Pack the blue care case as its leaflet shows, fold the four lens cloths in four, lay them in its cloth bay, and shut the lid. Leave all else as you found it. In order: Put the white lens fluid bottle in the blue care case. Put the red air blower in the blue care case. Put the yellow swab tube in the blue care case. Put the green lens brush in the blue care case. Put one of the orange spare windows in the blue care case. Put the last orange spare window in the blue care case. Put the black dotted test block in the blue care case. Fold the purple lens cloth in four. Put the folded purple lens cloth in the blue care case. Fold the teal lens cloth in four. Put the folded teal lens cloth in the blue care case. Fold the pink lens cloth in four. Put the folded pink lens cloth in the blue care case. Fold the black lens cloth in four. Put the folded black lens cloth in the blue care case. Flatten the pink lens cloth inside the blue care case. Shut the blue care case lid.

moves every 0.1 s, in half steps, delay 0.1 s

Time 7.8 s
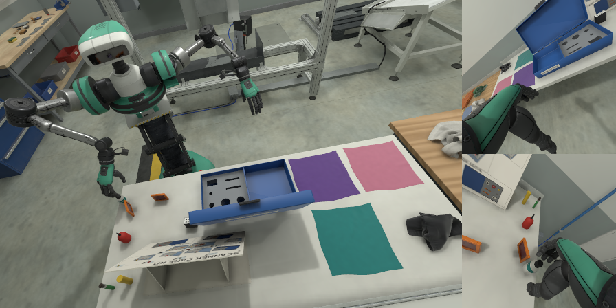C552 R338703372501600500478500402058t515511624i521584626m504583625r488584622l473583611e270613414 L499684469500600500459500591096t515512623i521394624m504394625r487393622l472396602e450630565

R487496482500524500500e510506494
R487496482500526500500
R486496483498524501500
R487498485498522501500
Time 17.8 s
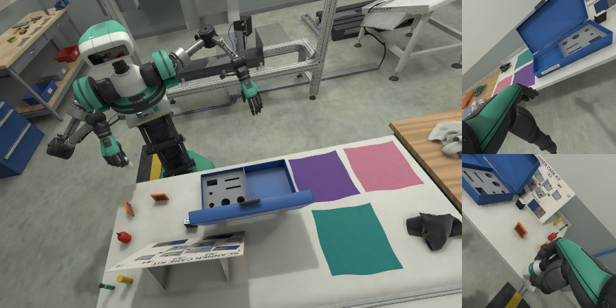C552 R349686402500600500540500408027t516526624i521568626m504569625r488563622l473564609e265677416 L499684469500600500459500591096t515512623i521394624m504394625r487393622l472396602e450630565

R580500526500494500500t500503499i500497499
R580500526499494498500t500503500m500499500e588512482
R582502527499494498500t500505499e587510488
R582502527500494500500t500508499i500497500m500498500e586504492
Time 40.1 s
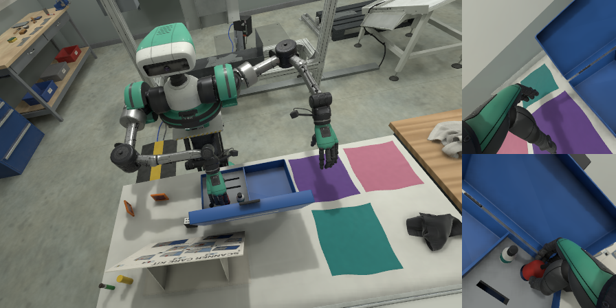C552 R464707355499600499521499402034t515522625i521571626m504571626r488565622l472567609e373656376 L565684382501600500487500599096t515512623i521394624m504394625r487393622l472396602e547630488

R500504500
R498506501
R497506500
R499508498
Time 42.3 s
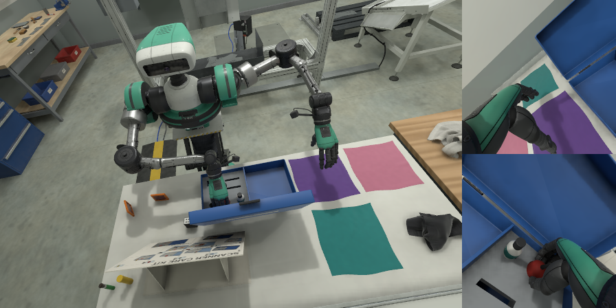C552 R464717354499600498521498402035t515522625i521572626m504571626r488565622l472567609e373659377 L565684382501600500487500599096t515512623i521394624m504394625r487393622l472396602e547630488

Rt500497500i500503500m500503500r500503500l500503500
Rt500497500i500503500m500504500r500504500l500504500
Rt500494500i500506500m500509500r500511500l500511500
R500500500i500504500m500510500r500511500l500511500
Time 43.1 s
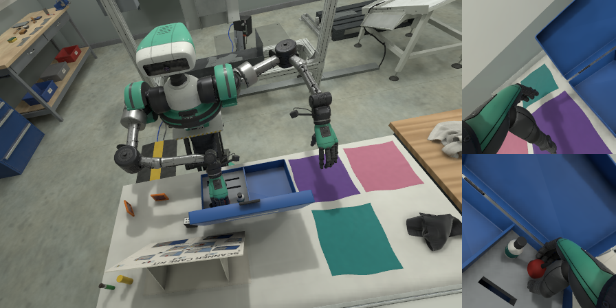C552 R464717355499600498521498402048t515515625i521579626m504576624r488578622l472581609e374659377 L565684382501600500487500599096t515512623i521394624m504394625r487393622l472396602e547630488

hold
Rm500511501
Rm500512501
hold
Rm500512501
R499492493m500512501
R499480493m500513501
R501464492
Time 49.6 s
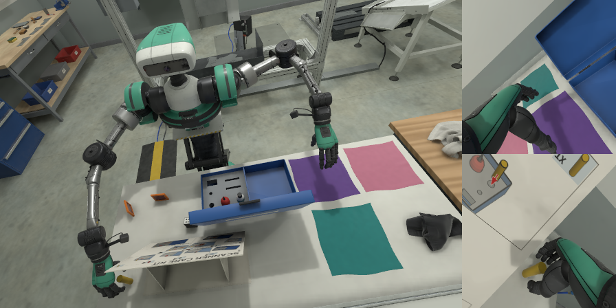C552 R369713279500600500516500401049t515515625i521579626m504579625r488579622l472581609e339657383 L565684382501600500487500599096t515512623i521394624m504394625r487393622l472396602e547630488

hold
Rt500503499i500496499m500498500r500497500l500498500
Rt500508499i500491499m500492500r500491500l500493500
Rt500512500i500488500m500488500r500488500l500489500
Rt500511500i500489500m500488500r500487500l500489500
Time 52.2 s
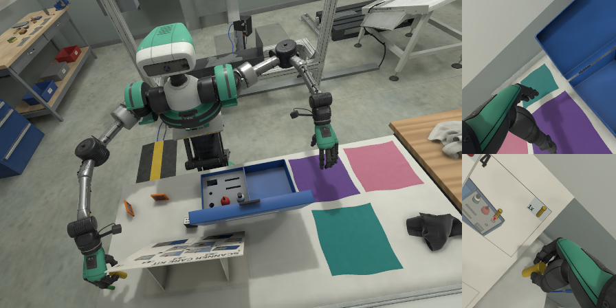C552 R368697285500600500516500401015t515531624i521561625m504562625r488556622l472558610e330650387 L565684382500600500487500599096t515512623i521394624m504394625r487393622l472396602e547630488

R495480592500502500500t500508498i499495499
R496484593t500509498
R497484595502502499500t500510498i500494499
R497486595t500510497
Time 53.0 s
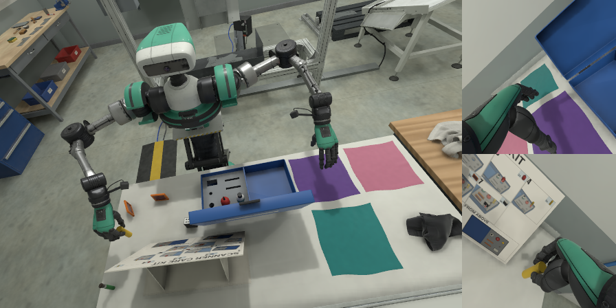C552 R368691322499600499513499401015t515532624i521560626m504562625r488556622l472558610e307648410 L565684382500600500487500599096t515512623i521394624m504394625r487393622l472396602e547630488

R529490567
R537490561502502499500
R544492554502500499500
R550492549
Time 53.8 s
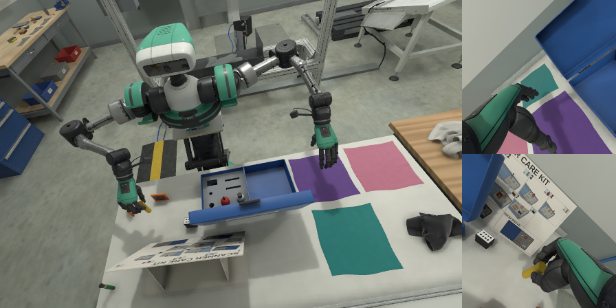C552 R388688343500600500513500401015t515531624i521561625m504562625r488556622l472558610e308646408 L565684382501600500487500599096t515512623i521394624m504394625r487393622l472396602e547630488

R588500519503498500500
R594500514501496502500i500496499
R594500511t500507498m500497499
R597500511
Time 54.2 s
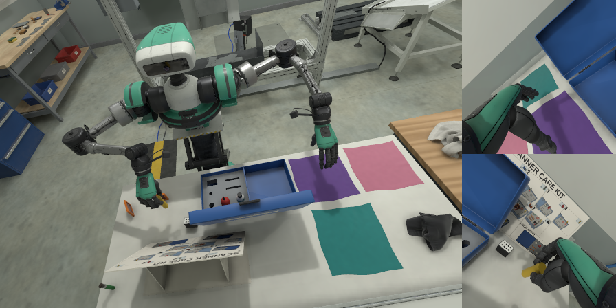C552 R406688347499600501515501401015t516531624i521560625m504561625r488556622l472558610e320647395 L565684382501600500487500599096t515512623i521394624m504394625r487393622l472396602e547630488

R595500513499498498500
R595500513
R595500513
R597500511500498500500e586492455
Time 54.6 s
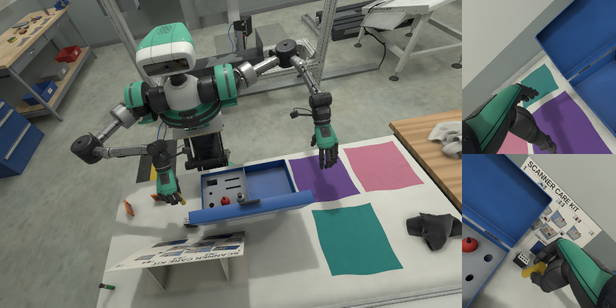C552 R426688349500600500516500401015t516531624i521560625m504562625r488556622l472558610e336647384 L565684382501600500487500599096t515512623i521394624m504394625r487393622l472396602e547630488

R594502511
R590504512
R573512511499498498500
R555524508
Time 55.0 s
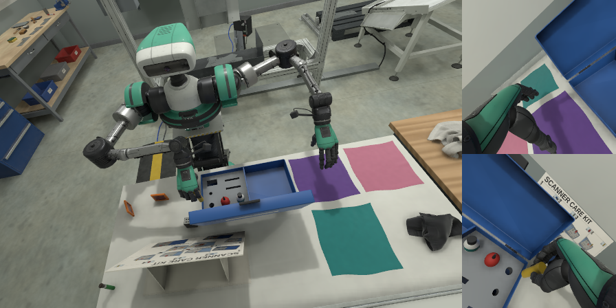C552 R444689352500600501517501401015t516531624i521560625m504562625r488556622l472558610e353646377 L565684382501600500487500599096t515512623i521394624m504394625r487393622l472396602e547630488

R531538505
R514544501
R503544500
R500538500
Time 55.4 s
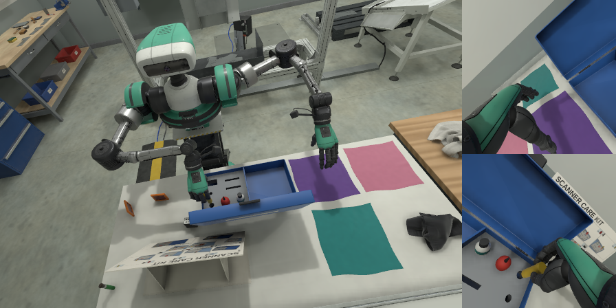C552 R448697352500600501518501402015t516531624i521560625m504562625r488556622l472558610e357650377 L565684382501600500487500599096t515512623i521394624m504394625r487393622l472396602e547630488

R498528501
R498520501t499506499
R500510500
R500504500
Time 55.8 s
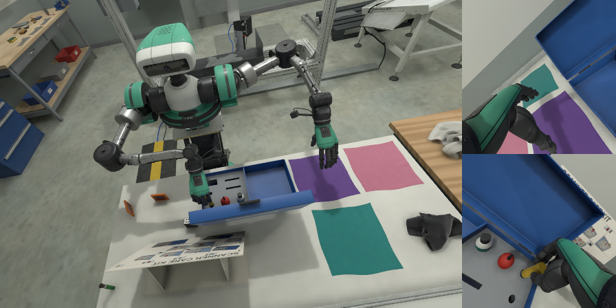C552 R448702352500600500518500402015t515531624i521560625m504561625r488556622l472558610e357652377 L565684382501600500487500599096t515512623i521394624m504394625r487393622l472396602e547630488

hold
hold
R500502500500500503500
R502504499500500506500
R502504499
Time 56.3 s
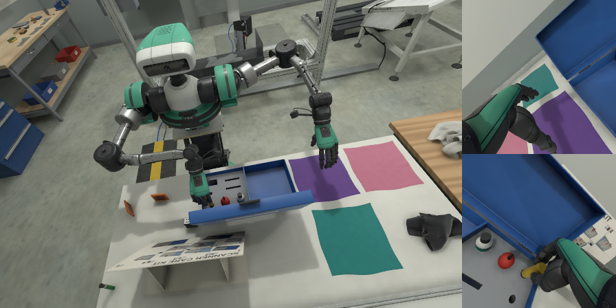C552 R448703352499600500518501402015t515531624i521560625m504562625r488556622l472558610e358652377 L565684382501600500487500599096t515512623i521394624m504394625r487393622l472396602e547630488

R502504499
R500506500
R500506500
R500508500
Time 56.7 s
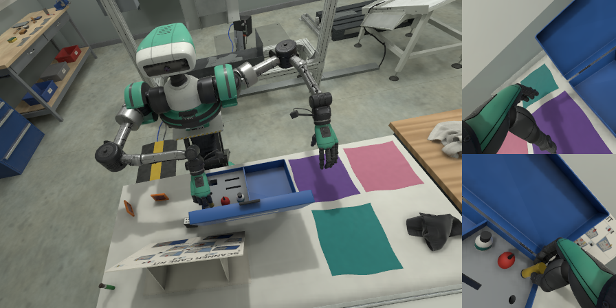C552 R448704352498600500518501402015t515531624i521560625m504562625r488556622l472558610e358652377 L565684382501600500487500599096t515512623i521394624m504394625r487393622l472396602e547630488

R500508500
R500512500
R498514501
R498516501
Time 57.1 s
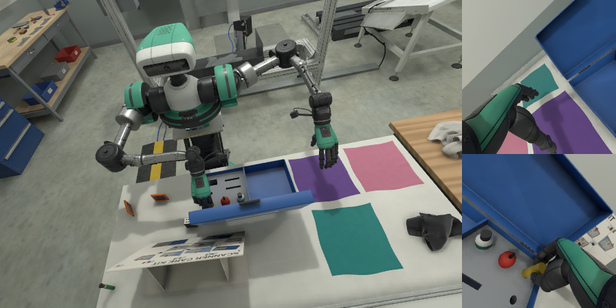C552 R448706352498600500518501402015t515531624i521560625m504562625r488556622l472558610e359653377 L565684382501600500487500599096t515512623i521394624m504394625r487393622l472396602e547630488

R498516501
R500516500
R500516500
R500514500
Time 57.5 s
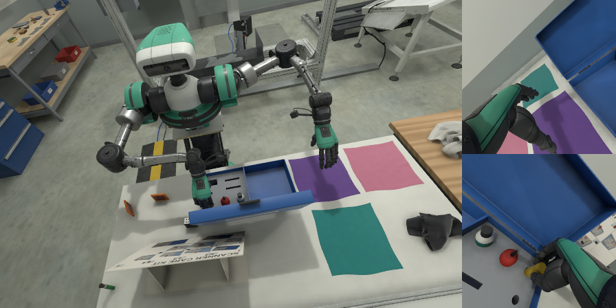C552 R448709352498600500518501402015t515531624i521560625m504562625r488556622l472558610e359655377 L565684382501600500487500599096t515512623i521394624m504394625r487393622l472396602e547630488

R500512500
R500508500
R500506500
hold
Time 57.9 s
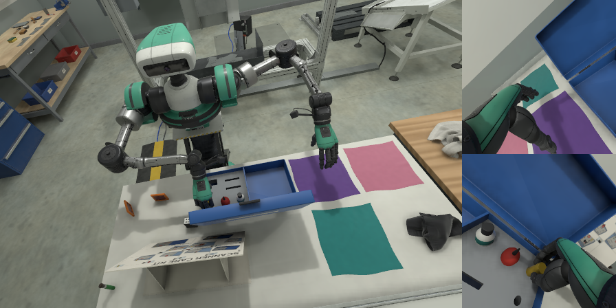C552 R448712352498600500518501402015t515531624i521560625m504562625r488556622l472558610e359656377 L565684382501600500487500599096t515512623i521394624m504394625r487393622l472396602e547630488

hold
hold
R498498501501500502500t500503499i500499500m500498499
Rt501500500i500499500m500499500
Rt500499500i500501500m500501500r500501500l500501500
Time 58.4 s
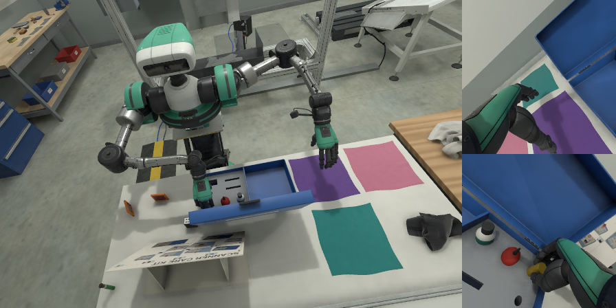C552 R448712352497600501518501402016t515530624i521561625m504562625r488556622l472558610e359656377 L565684382501600500487500599096t515512623i521394624m504394625r487393622l472396602e547630488

R500500500t500498500i500502500m500502500r500502500l500502500
Rt500498500i500503500m500503500r500503500l500503500
Rt500497500i500503500m500503500r500504500l500504500
Rt500494500i500508500m500507500r500508500l500511500
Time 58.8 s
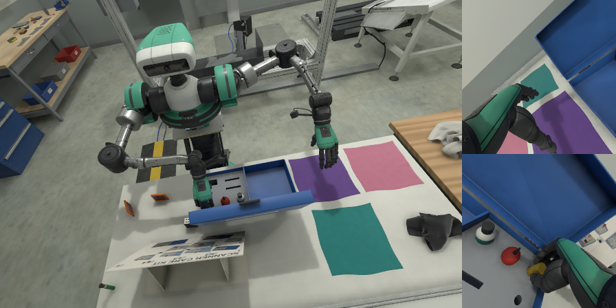C552 R448712352497600501518501402022t515527625i521563625m504565626r488559622l472562610e359656377 L565684382501600500487500599096t515512623i521394624m504394625r487393622l472396602e547630488

Rt500495500r500509499l500511500
Rr500509500l501509500
Rr500507500
Rr500504500
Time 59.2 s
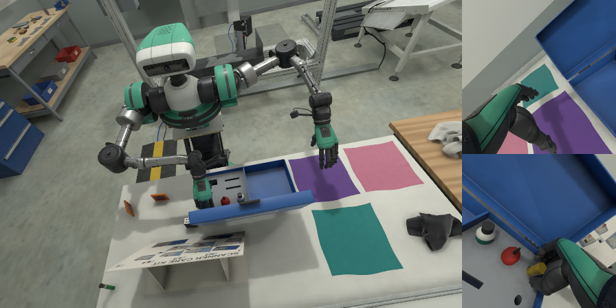C552 R448712352497600501518501402033t515523625i521570625m504570626r488569622l472573610e359656377 L565684382501600500487500599096t515512623i521394624m504394625r487393622l472396602e547630488

hold
hold
hold
R500486500
R500472500
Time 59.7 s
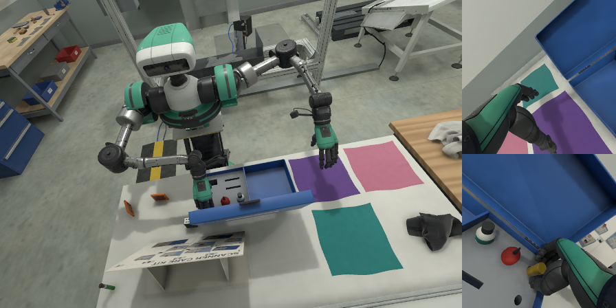C552 R448711352497600501518501402033t515522625i521570625m504571626r488572621l473574610e359655377 L565684382501600500487500599096t515512623i521394624m504394625r487393622l472396602e547630488

R500452500
R498440501
R490432498
R475436495500502500500
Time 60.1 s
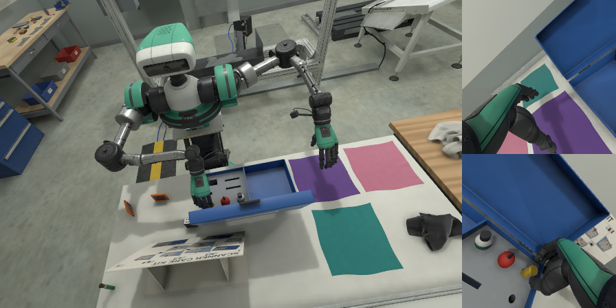C552 R448700352497600501518501402033t515522625i521570625m504571626r488572621l473574610e358650377 L565684382500600500487500599096t515512623i521394624m504394625r487393622l472396602e547630488

R444456490500504500500
R419480485500506497500
R402494481502506499500
R398498482500506500500
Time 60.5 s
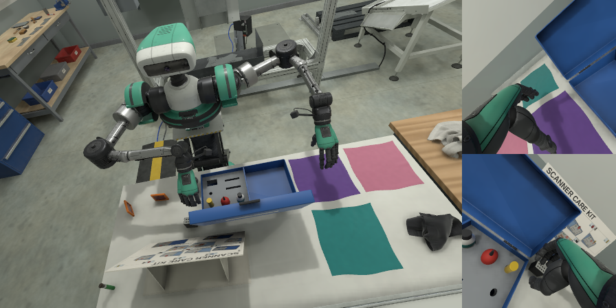C552 R433694349498600501514501401033t515522625i521570625m504571626r488572621l473574610e344648380 L565684382500600500487500599096t515512623i521394624m504394625r487393622l472396602e547630488

R398498482500506500500
R398498482500506500500
R399498481500506500500
R399500481500506500500
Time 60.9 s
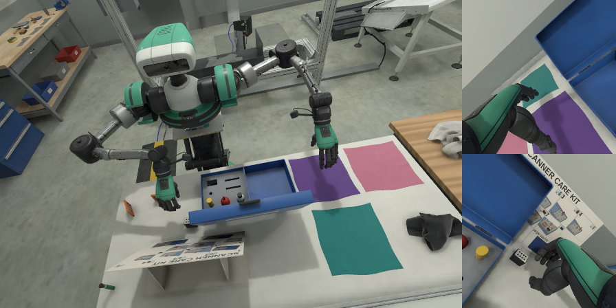C552 R412694345499600500510500401033t515522625i521570625m504571626r488572621l473574610e326647390 L565684382500600500487500599096t515512623i521394624m504394625r487393622l472396602e547630488

R398500482500508500500
R398498482500508500500
R401498483500506500500
R402500479500506500500
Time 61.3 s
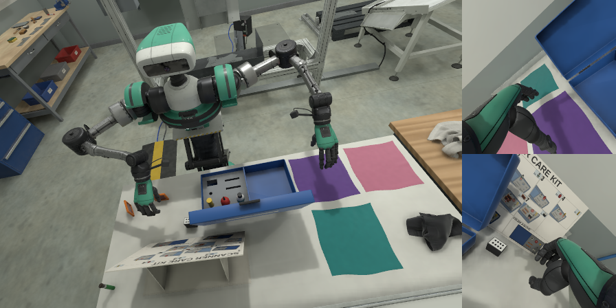C552 R392694341499600500505500400033t515522625i521570625m504571626r488572621l473574610e313647403 L565684382500600500487500599096t515512623i521394624m504394625r487393622l472396602e547630488

R407500472500506500500
R413498467500506500500
R422500459500506500500
R428500454500508500500
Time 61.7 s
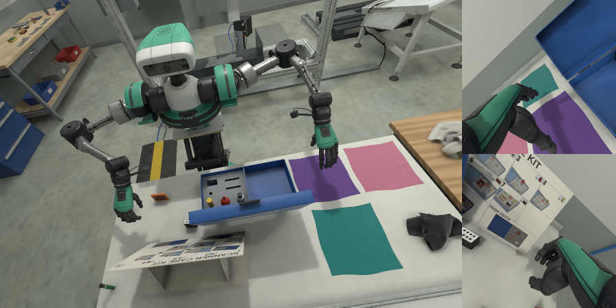C552 R374694334499600500501500400033t515522625i521570625m504571626r488572621l473574610e306647412 L565684382501600500487500599096t515512623i521394624m504394625r487393622l472396602e547630488

R437502446500508500500
R443500440500506500500
R451500431500506500500
R457500426499506498500
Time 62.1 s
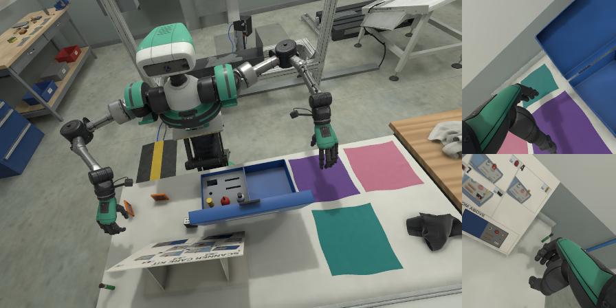C552 R362694322500600501496501400033t515522625i521570625m504571626r488572621l473574610e307647411 L565684382501600500487500599096t515512623i521394624m504394625r487393622l472396602e547630488

R466502418498506501500
R472502413498508501500
R480502406498508501500
R482502402498506501500
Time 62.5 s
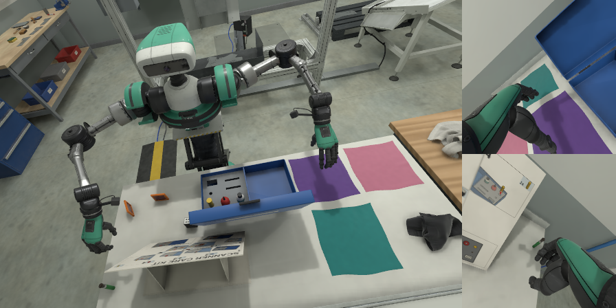C552 R356695304500600501491501400033t515522625i521570625m504571626r488572621l473574610e314648401 L565684382501600500487500599096t515512623i521394624m504394625r487393622l472396602e547630488

R485500400498506501500e563496435
R487500403497506500500
R488500410497506500500
R489502417498506501500
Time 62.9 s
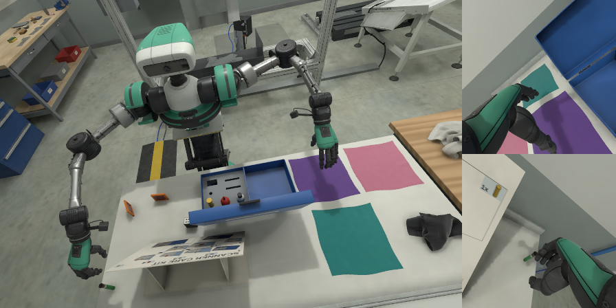C552 R354695284501600501488501401033t515522625i521570625m504571626r488572621l473574610e328648389 L565684382501600500487500599096t515512623i521394624m504394625r487393622l472396602e547630488

R491504431498506501500
R495510449
R496522471497502503500
R500530487
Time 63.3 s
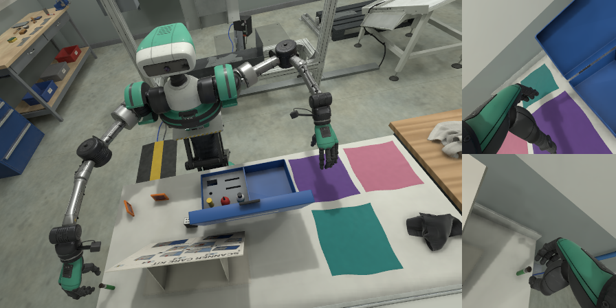C552 R352698273500600501485501401033t515522625i521570625m504571626r488572621l473574610e342649381 L565684382501600500487500599096t515512623i521394624m504394625r487393622l472396602e547630488

R499528496
R500522500
R500512500
hold
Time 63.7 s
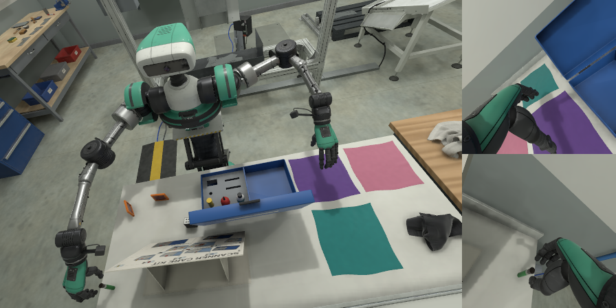C552 R352703273499600500485500401033t515522625i521570625m504571626r488572621l473574610e342651381 L565684382501600500487500599096t515512623i521394624m504394625r487393622l472396602e547630488

hold
hold
R500510500
R497522500
R499534498
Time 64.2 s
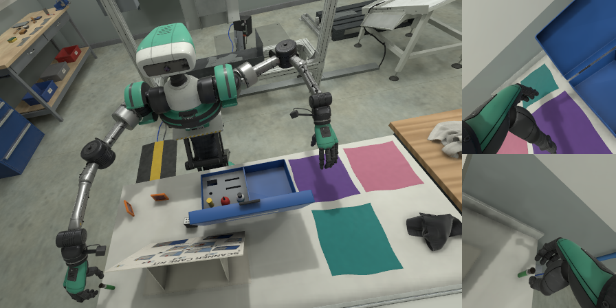C552 R352704273500600500485500401033t515522625i521570625m504571626r488572621l473574610e343652381 L565684382501600500487500599096t515512623i521394624m504394625r487393622l472396602e547630488

R500536500
R500534500
R498530501
R500526500
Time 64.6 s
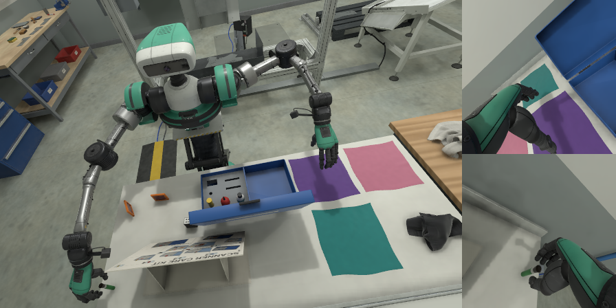C552 R352711273500600500485500401033t515522625i521570625m504571626r488572621l473574610e344655381 L565684382501600500487500599096t515512623i521394624m504394625r487393622l472396602e547630488

R500520500
hold
hold
hold
